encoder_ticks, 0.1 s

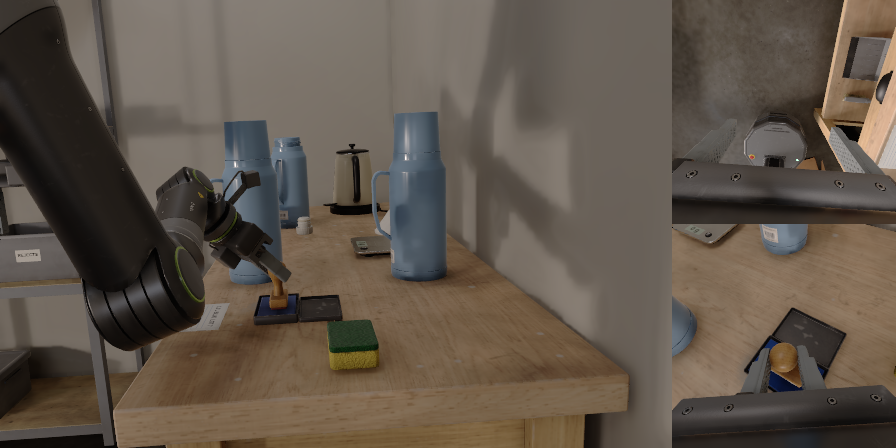R joints 3 20 103 -17 -81 57, 496 -454 74, 42 -57 -71, -80 -59 0, 30. L joints 52 -18 60 -7 -110 23, 600 -19 159, 0 0 -100, 0 -100 0, 110. Torso joints 872. Camera -381 -521 315, 98 -4 -18, -5 -100 -5
2085,2275,3223,1854,1129,2696,30,2637,1843,2732,1970,798,2306,110,872

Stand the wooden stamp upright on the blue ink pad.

2084,2273,3221,1849,1136,2698,54,2637,1844,2733,1970,797,2306,110,872
